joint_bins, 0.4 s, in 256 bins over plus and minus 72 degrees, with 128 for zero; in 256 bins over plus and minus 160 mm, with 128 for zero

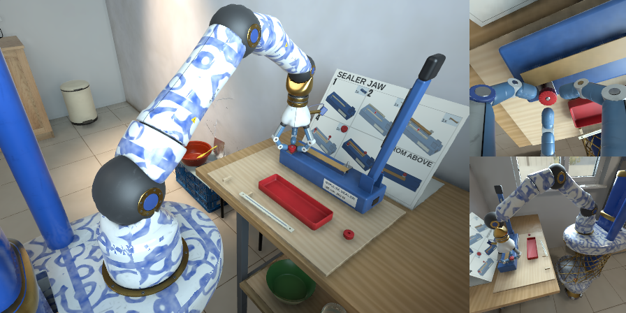R joints -15 48 1 73 0 59 155, 608 149 844, -1 0 -100, -77 -64 1, 34, tips 0 -25 132, 22 12 132, -21 13 132. Torso joints 478. Base. Camera -44 -425 1355, 50 68 -54, 80 -60 -1

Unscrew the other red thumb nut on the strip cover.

128 128 128 128 128 128 128 41 128 132 128 124 126 128 131 126 128 128 128 128 128
